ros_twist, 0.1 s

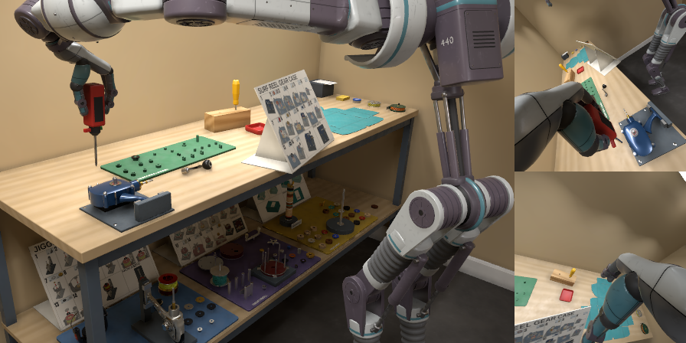R 598 68 567, 0 0 -100, 100 0 0, 119, tips 21 -14 152, 30 130 154, 6 130 155. L 350 825 266, -4 6 -100, -41 91 7, 36, tips 21 -29 153, 29 -85 154, 6 -85 154. Base. Camera -923 989 584, 83 -42 -37, -44 -90 3

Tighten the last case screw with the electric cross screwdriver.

right_twist: {linear: {x: 0.000, y: 0.000, z: 0.000}, angular: {x: 0.00, y: 0.00, z: 0.00}}
right_gripper: {position: 0.119}
right_thumb: {thumb_x: 0.000, thumb_y: 0.000, thumb_z: 0.000}
right_index: {index_x: 0.000, index_y: 0.000, index_z: 0.000}
right_middle: {middle_x: 0.000, middle_y: 0.000, middle_z: 0.000}
left_twist: {linear: {x: -0.023, y: 0.000, z: 0.003}, angular: {x: -0.06, y: -0.06, z: 0.00}}
left_gripper: {position: 0.021}
left_thumb: {thumb_x: 0.000, thumb_y: 0.000, thumb_z: 0.000}
left_index: {index_x: 0.000, index_y: 0.000, index_z: 0.000}
left_middle: {middle_x: 0.000, middle_y: 0.000, middle_z: 0.000}
cmd_vel: {linear: {x: 0.000, y: 0.000}, angular: {z: 0.00}}
